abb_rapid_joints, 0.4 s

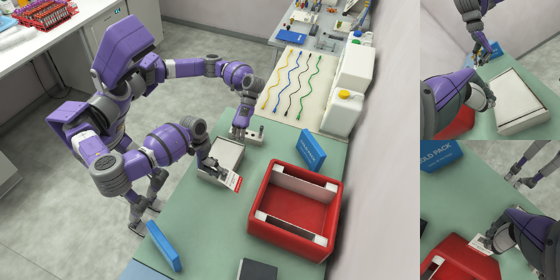R joints 138 31 -99 106 -96 79 73, 569 -71 158, 85 5 -52, -52 -3 -86, 0, tips 15 38 124, 23 50 125, 6 51 124, -10 42 56. L joints 109 48 -65 86 115 -76 -49, 541 140 139, 1 -14 -99, -9 99 -14, 0, tips 14 -42 124, 21 -51 126, 5 -51 125, -12 -51 122. Torso joints 376. Base. Camera 772 -593 993, -28 59 -76, 90 43 0
T_ROB_R: MoveAbsJ [138.0,31.4,-98.8,106.2,-96.3,79.1,72.6], vmax, fine, tool0;
T_ROB_R: g_MoveTo 0.0;
T_ROB_R: Set_thumb [15.3,38.5,123.6];
T_ROB_R: Set_index [23.3,49.6,125.1];
T_ROB_R: Set_middle [6.3,50.6,123.9];
T_ROB_R: Set_ring [-10.2,42.1,56.1];
T_ROB_L: MoveAbsJ [108.7,48.2,-64.8,86.4,114.7,-75.8,-49.2], vmax, fine, tool0;
T_ROB_L: g_MoveTo 0.0;
T_ROB_L: Set_thumb [14.4,-41.7,123.9];
T_ROB_L: Set_index [21.5,-51.3,125.9];
T_ROB_L: Set_middle [4.6,-50.7,124.6];
T_ROB_L: Set_ring [-12.4,-50.6,121.5];
Set_torso [375.8];
Set_base [0.0,0.0,0.0];

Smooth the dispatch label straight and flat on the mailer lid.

T_ROB_R: MoveAbsJ [137.5,16.9,-98.9,107.8,-96.7,81.0,90.7], vmax, fine, tool0;
T_ROB_R: Set_thumb [16.5,47.9,120.3];
T_ROB_R: Set_index [22.2,45.8,123.4];
T_ROB_R: Set_middle [6.0,48.3,122.5];
T_ROB_R: Set_ring [-10.2,41.7,56.9];
T_ROB_L: MoveAbsJ [108.8,48.2,-64.7,86.4,114.7,-75.9,-49.1], vmax, fine, tool0;
T_ROB_L: Set_thumb [15.4,-45.4,122.7];
T_ROB_L: Set_index [20.6,-47.7,124.7];
T_ROB_L: Set_middle [3.8,-49.8,124.6];
Set_torso [374.9];
